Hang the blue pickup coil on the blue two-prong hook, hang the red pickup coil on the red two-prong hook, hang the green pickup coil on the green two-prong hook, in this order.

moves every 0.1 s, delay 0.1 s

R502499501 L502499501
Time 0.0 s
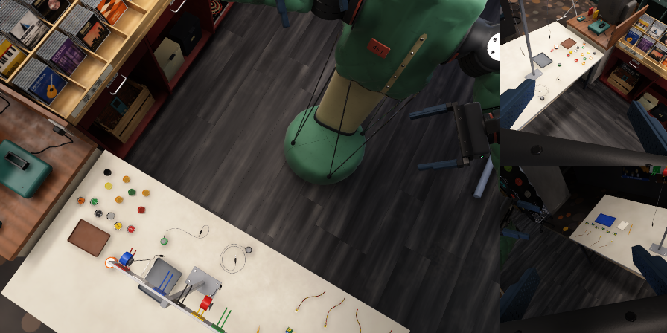C575 R530646370526556422404508474110e427694449 L590681317416553498497499600110e702746271

R500500498
R496502494501501500495
R489505487501503500500
R481509478502505501494
R473513470503507501500
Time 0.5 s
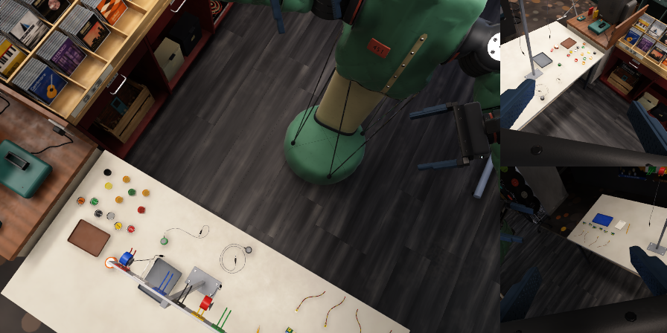C575 R525649364523558422403509478099e426696450 L590681317416554498497499600110e702746271

R468515465504507500495
R466517462504508500500
R466517462504508501495
R467517463504508501500e499510493
R466517463504509501494
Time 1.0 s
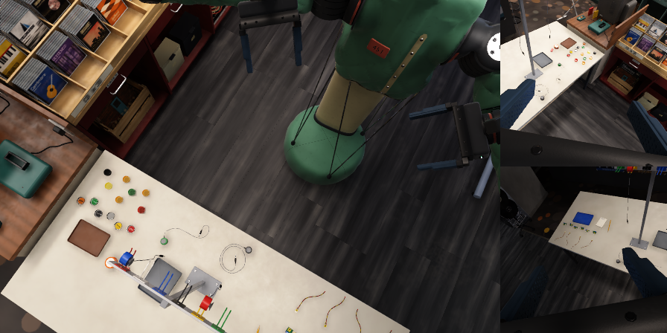C575 R506659344513564424401510492089e426702448 L589681317416554498497499600110e702746271

R465516463503509501500
R466516462503508501495
R465517462504508501500
R465517461504509501495
R465517461504509501500
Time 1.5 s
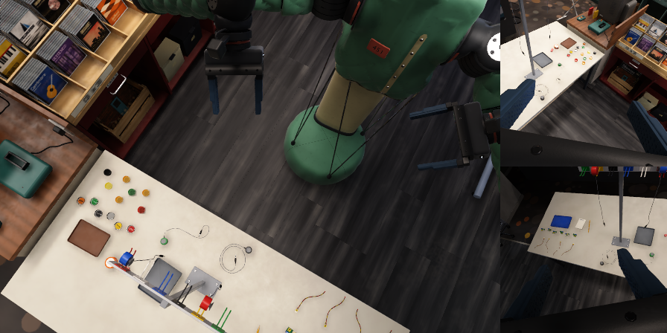C575 R489667325502569428401509506073e426706443 L590681317416554498497499600110e702746271

R466517462504508501494
R466516463503508501500e502505479
R465515463503509501495
R467515464503509501500
R467516462504508501495
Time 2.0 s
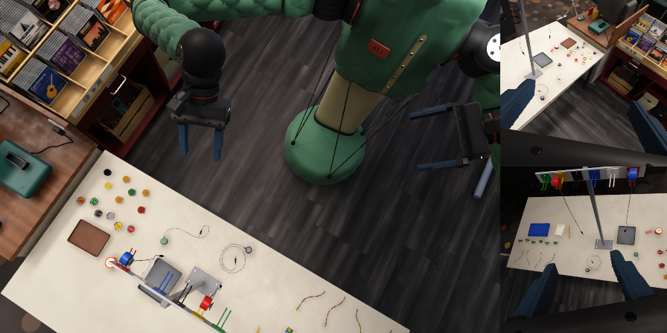C575 R467678303490575434403507523062e427709431 L590681317416554498497499600110e702746271

R466516462504508501500
R466516462503508501494
R466516463503508501500
R465515463503509501495
R466515463504509501500
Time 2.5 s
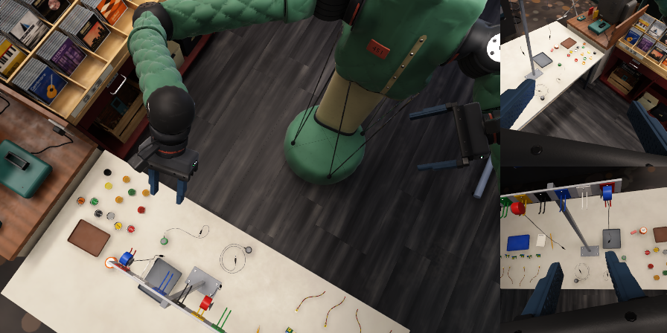C575 R450687284482579441406504535046e429711420 L590681317416554498497499600110e702746270

R466515462504508501496
R469514465503508501500e511498465
R472512469502507501500e511498467
R480508477502505501500e510497472
R487504486501504501500
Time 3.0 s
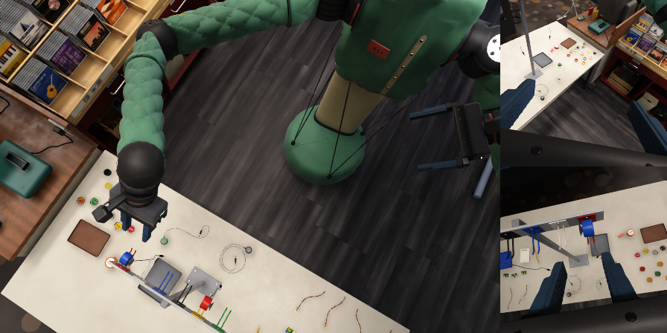C575 R432697265474583450412501548042e433710406 L590681317416554498497499600110e702745270

R495500494
R499498499
hold
hold
hold
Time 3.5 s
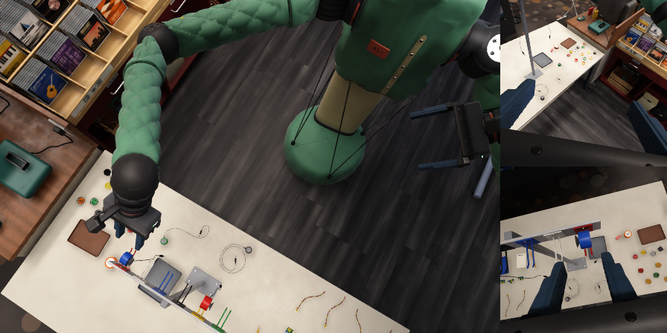C575 R430698263472583451413500550042e434709402 L590681317416554498497499600110e702745270

R502498500
hold
R504496501
hold
R503496501
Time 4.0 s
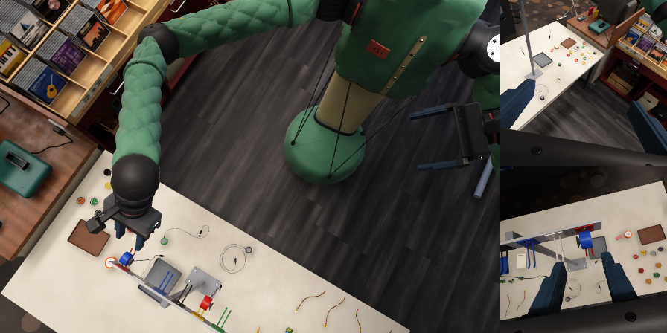C575 R430697262472583451413500550042e434709402 L590681317416554498497499600110e702745270

hold
hold
R500502499
R498506496
R496513492
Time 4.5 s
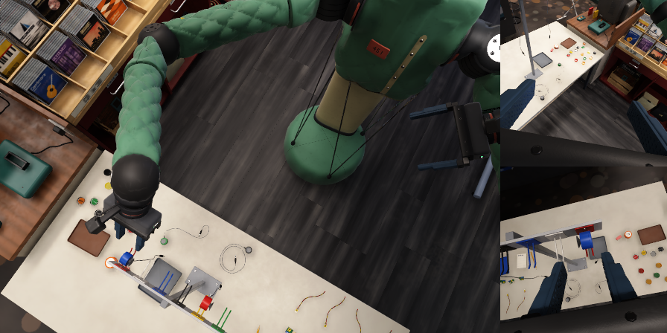C575 R430698262472583451413500550042e434709402 L590681317416554498497499600110e702745270

R494518489
R492522488
R492522488
R493519489
R495516491
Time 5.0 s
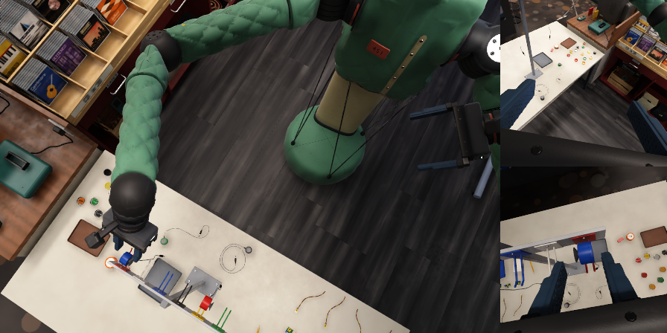C575 R425710255472583451413500550042e436714398 L590681317416554498497499600110e702745270

R496514492
R497513493
R498509495
R500504497
R501500499
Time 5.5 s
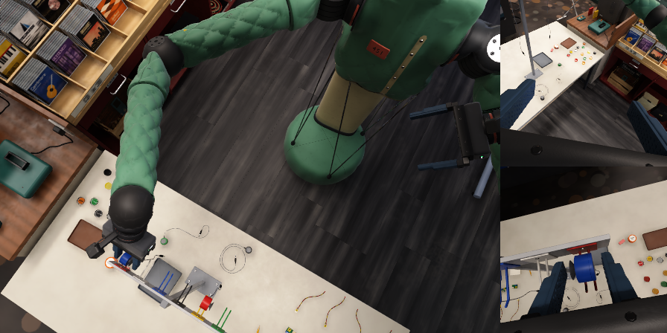C575 R423716251472583451413500550042e436717397 L590681317416554498497499600110e702745270

hold
R501498501500500500475
hold
hold
R502498501
hold
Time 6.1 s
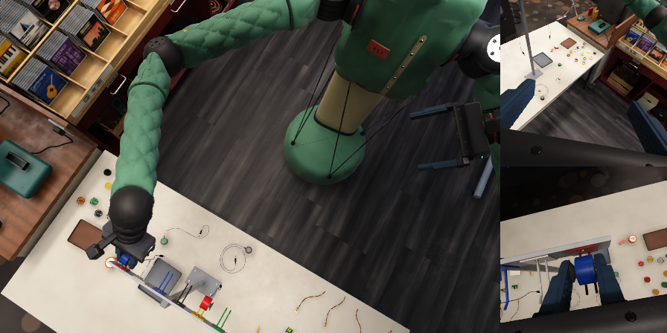C575 R422717251472583451413500550024e437717396 L590681317416554498497499600110e702745270

hold
R502498501500500500492
hold
hold
hold
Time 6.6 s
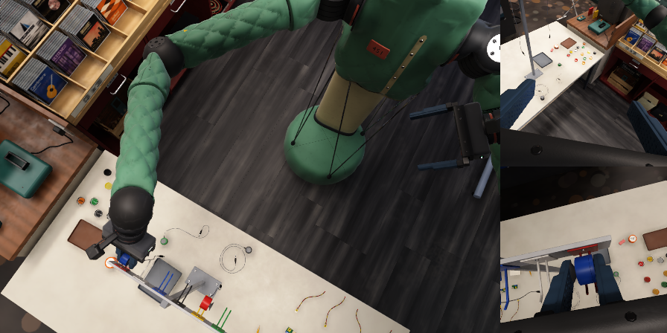C575 R423717251472583451413500550024e437717396 L590681317416554498497499600110e702745270

hold
R501498502
hold
hold
hold
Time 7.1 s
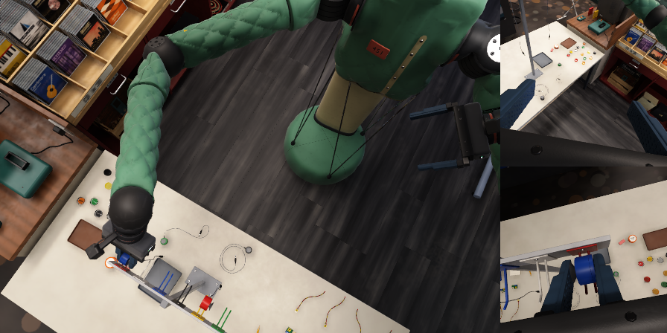C575 R422717251472583451413500550024e436717397 L590681317416554498497499600110e702745270

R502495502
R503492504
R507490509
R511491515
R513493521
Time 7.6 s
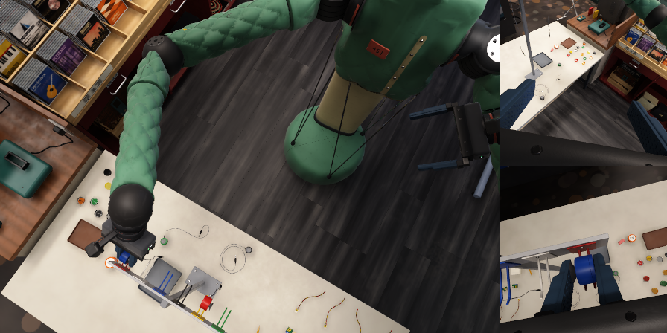C575 R424714253472583451413500550024e435716399 L590681317416554498497499600110e702745270

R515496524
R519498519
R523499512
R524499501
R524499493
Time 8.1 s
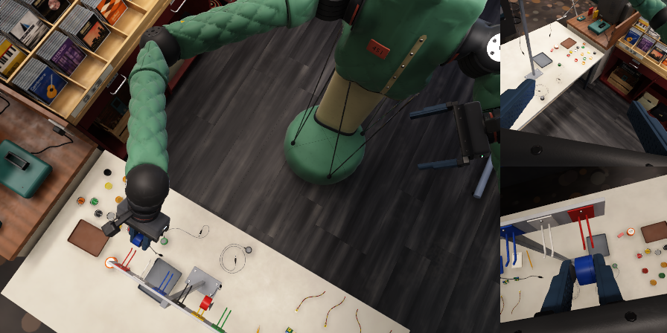C575 R432713262472582451413500550024e433717405 L590681317416554498497499600110e702745271

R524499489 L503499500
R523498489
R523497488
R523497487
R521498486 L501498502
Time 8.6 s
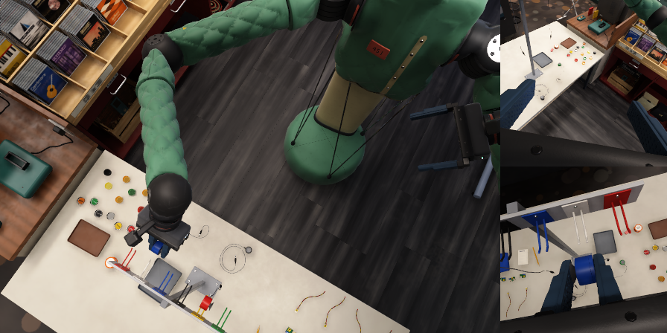C575 R444714256472583451413500550024e437717396 L590681317416554498497499600110e702745271

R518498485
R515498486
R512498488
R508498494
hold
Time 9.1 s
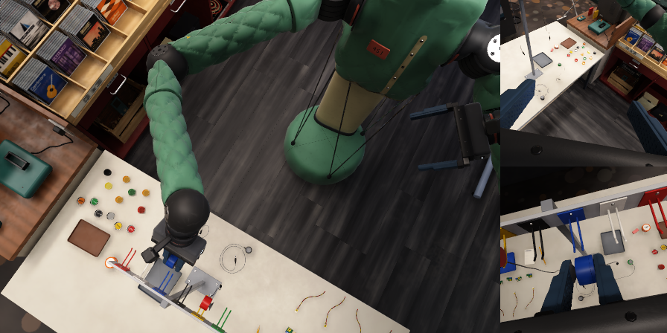C575 R452714249472583451413500550024e440717390 L590681317416554498497499600110e702745270

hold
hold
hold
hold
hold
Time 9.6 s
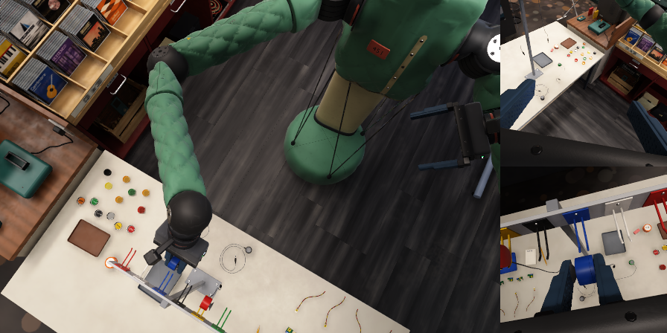C575 R452714248472583451413500550024e440716389 L590681317416554498497499600110e702745270

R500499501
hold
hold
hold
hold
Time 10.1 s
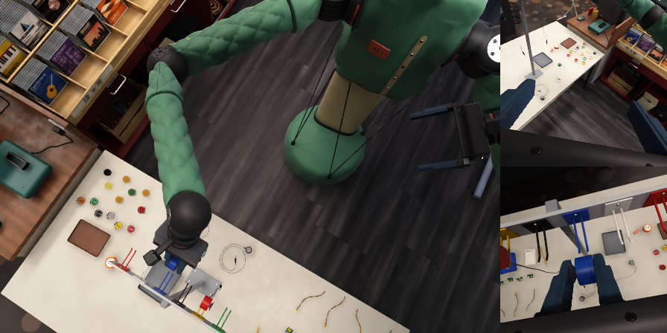C575 R452714248472583451413500550024e440717389 L590681317416554498497499600110e702745270

hold
R500498499
R499497497
R498497494
R496497492
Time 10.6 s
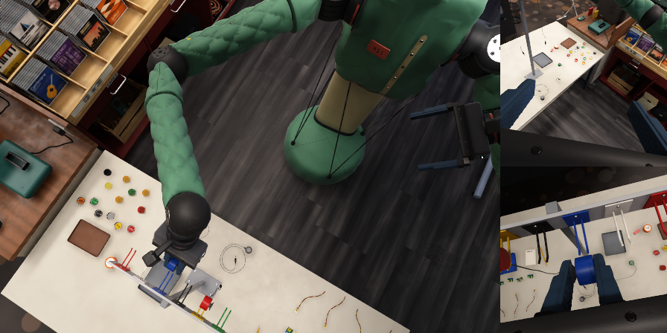C575 R452713247472583451413500550024e441716388 L590681317416554498497499600110e702745270

R494498489
R492498487
R493499486
R494500489
R496502492
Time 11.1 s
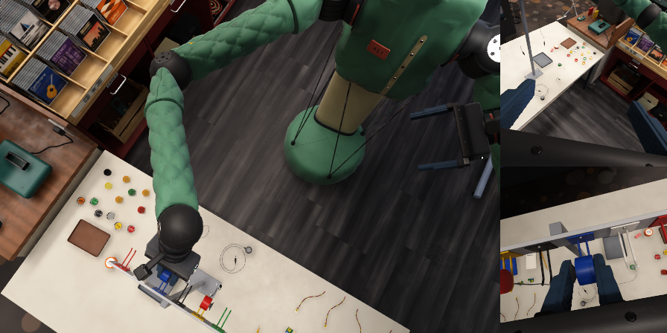C575 R448714240472583452413500550024e444715383 L590681317416554498497499600110e702745270

R497503495
R498504498
R499503499
R500502500
R501500500
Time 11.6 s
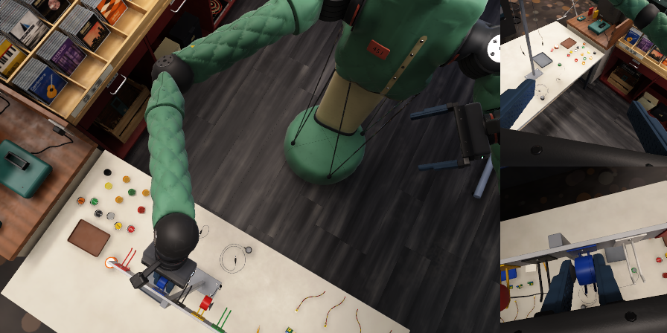C575 R446716237472583451413500550024e444716381 L590681317416554498497499600110e702745270

hold
R501498501
hold
hold
hold
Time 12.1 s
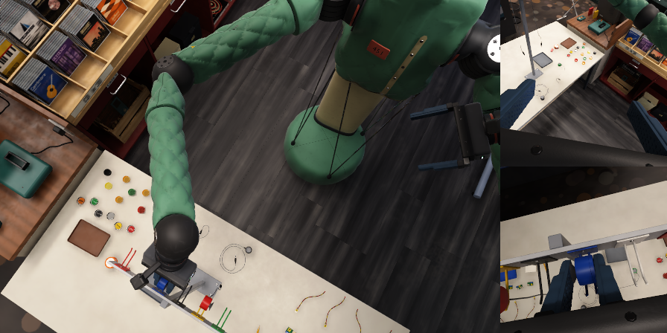C575 R446716237472583451413500550024e444716381 L590681317416553498497499600110e702745270

hold
R501499501500500500517
hold
hold
hold
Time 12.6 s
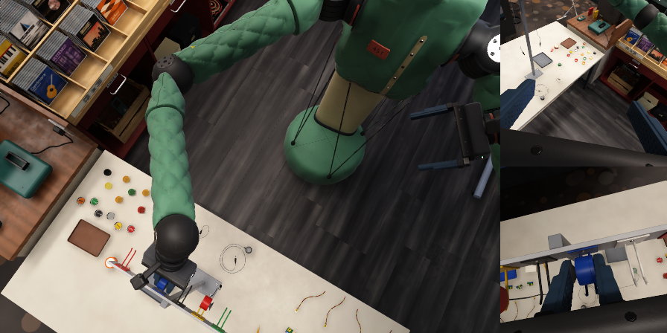C575 R446717237472583451413500550034e444716381 L590681317416554498497499600110e702745270

hold
hold
R501497502
R501495504
R503491506
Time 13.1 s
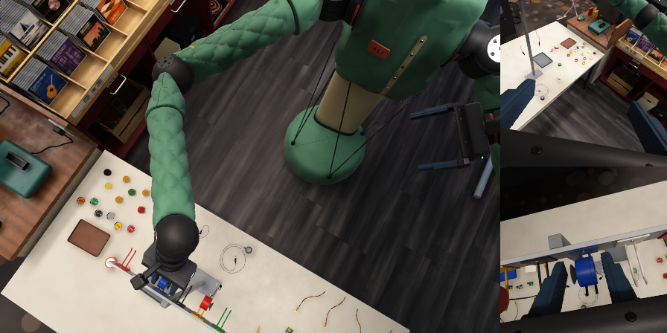C575 R446716237472583451413500550041e444716381 L590681317416553498497499600110e702745270

R505486509
R508482510
R512479511
R519479508
R527481502
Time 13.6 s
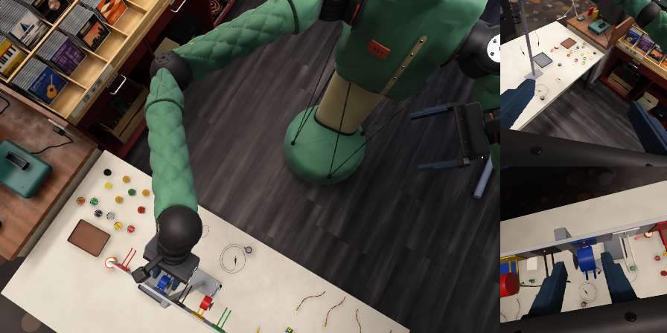C575 R450708241472583451413500550041e444713382 L590681317416554498497499600110e702745270

R534486496
R541489492
R543490490
R539490491
R531491494
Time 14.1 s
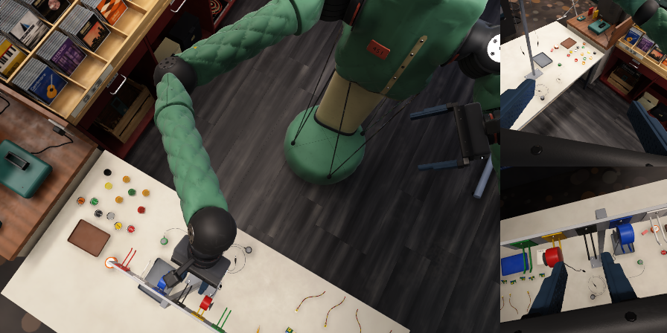C575 R467703238472583451413500550041e448710375 L590681317416554498497499600110e702745270

R521494497
R512496499
R504498501
hold
hold
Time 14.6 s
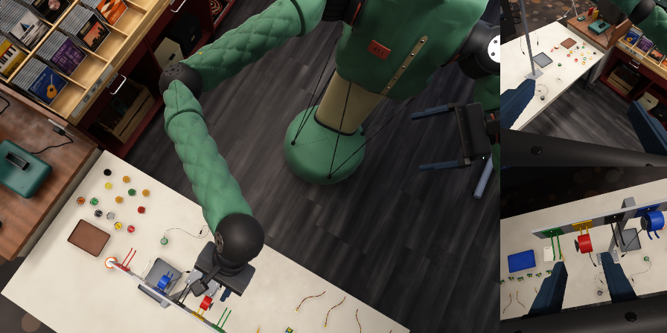C575 R478701235472583451413500550041e452708370 L590681317415553498497499600110e702745270

hold
R500498502
hold
hold
R500498503
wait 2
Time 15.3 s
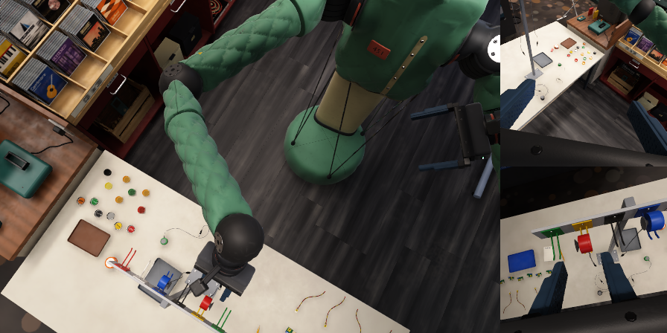C575 R478700236472583451413500550041e452708370 L590681317416553498497499600110e702745270

hold
R499502499
R497507496
R494514492
R492519489
R492520488
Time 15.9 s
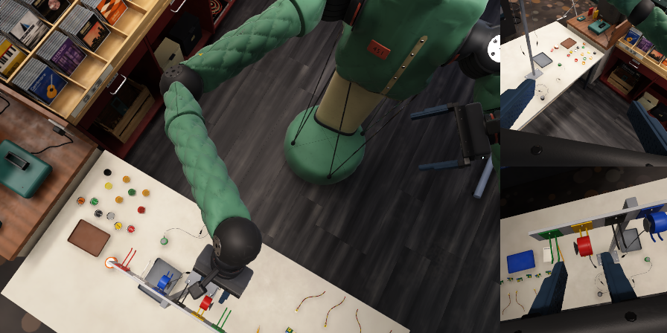C575 R476704233472583452413500550041e452710369 L590681317416553498497499600110e702745270

R493519489
R494517491
R495515493
R496510496
R497505498
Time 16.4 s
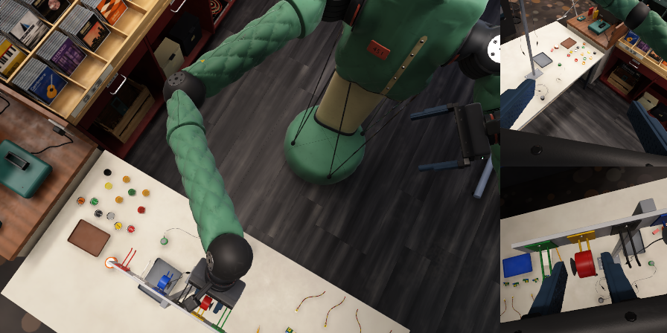C575 R472715227472583452413500550041e454714368 L590681316416553498497499600110e702745270

R499501500
R500499501
R500499502500500500476
hold
hold
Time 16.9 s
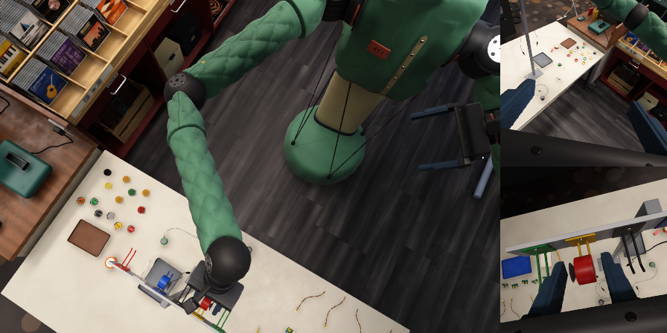C575 R472717226472583452413500550032e454715367 L590681317416553498497499600110e702745270

R500498501
hold
R500498502500500500492
hold
hold
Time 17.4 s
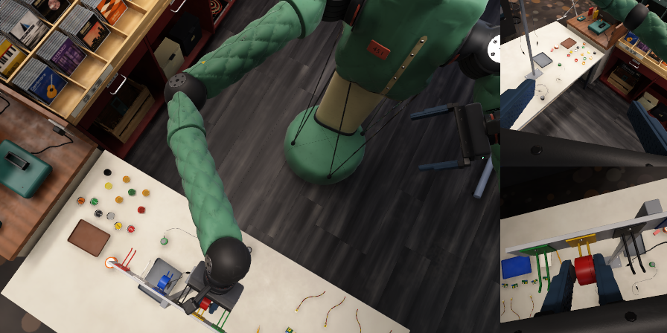C575 R472717226472583452413500550024e454715367 L590681316416553498497499600110e702745270

hold
R501495502
R502492504
R504490509
R506491514
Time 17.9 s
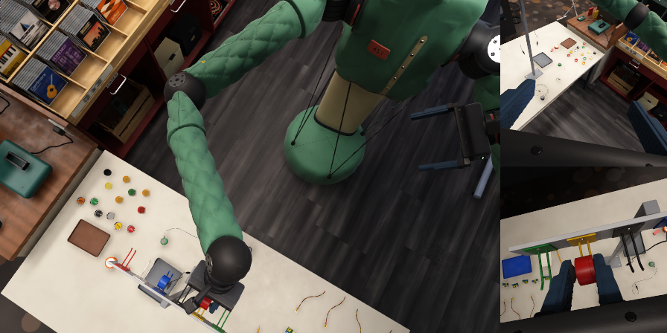C575 R472715227472583452413500550024e454714367 L590681316416553498497499600110e702745270

R509494517
R510497520
R504498521
R498498521
R491499518
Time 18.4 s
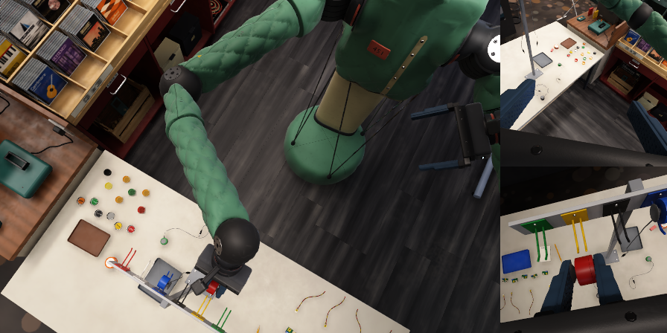C575 R476713236471583451413500550024e450715372 L590681317415553498497499600110e702745270

R486499515
R482499513
R479498514
R475498516
R473498518
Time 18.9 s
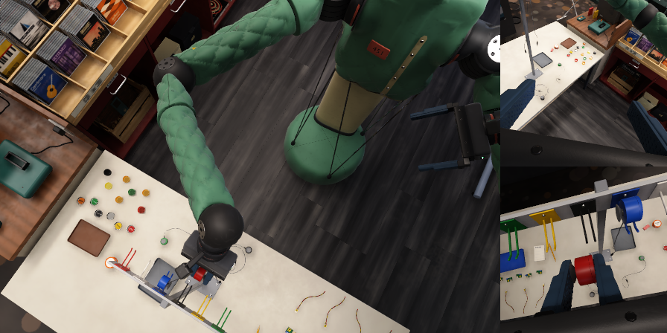C575 R467713243472583452413500550024e445716380 L590681317416553498497499600110e702745270

R470499520
R467499522
R466498522
R467498521
R469498519
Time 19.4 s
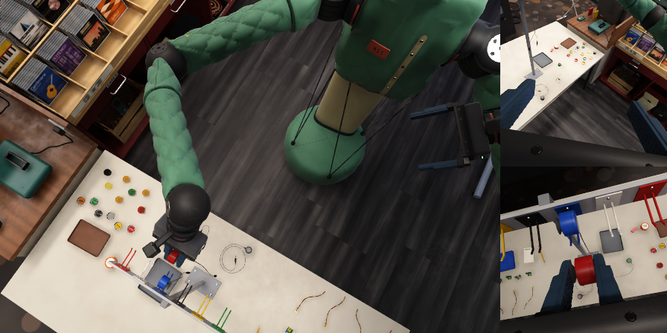C575 R448713254472583452413500550024e437717394 L590681317416553498497499600110e702745270

R472498517
R476498515
R478498513e497498507
R480498509
R481498506
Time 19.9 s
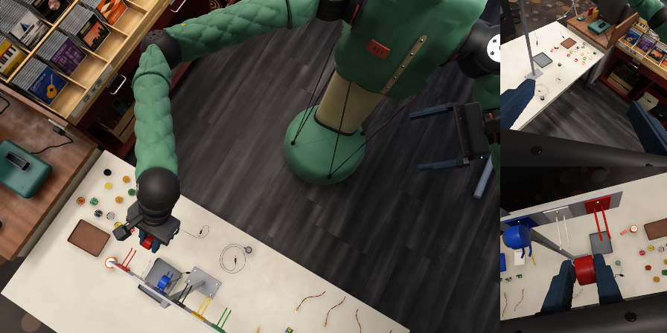C575 R434713261472583452413500550024e434716403 L590681317416554498497499600110e702745271

R484499504
R487498503
R494498502
hold
hold
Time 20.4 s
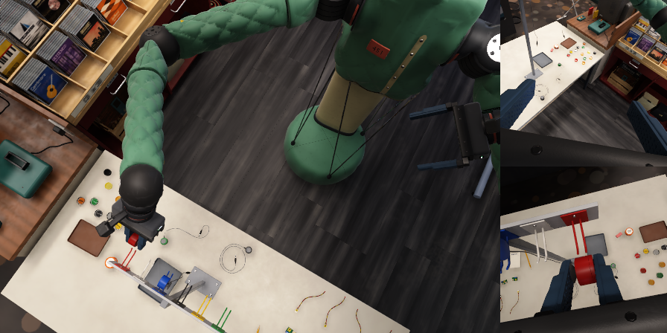C575 R428713262472583452413500550024e433717405 L590681317416554498497499600110e702745271

hold
hold
hold
R504498500
hold
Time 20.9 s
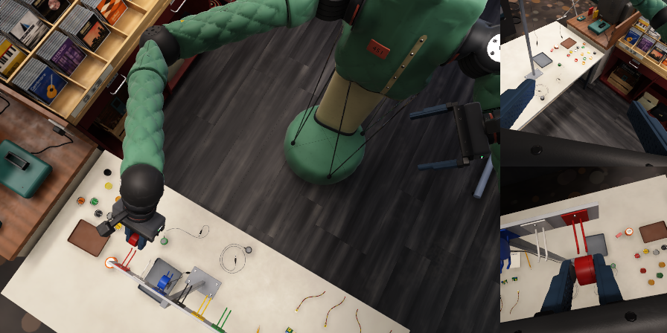C575 R428713262472583452413500550024e433717405 L590681317416554498497499600110e702745271

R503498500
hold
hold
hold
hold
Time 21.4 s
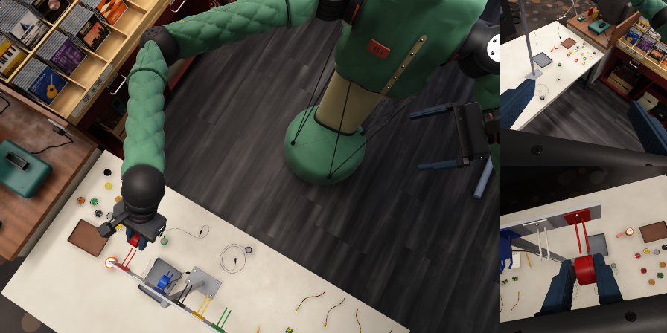C575 R429713261472583452413500550024e433717405 L590681317416554498497499600110e702745271

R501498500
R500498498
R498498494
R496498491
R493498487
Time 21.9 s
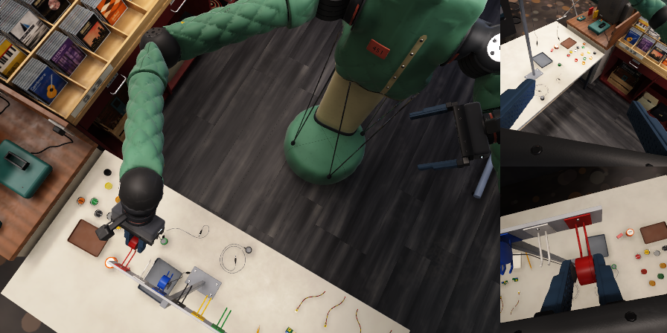C575 R427713259472583452413500550024e434716402 L590681317416554498497499600110e702745271

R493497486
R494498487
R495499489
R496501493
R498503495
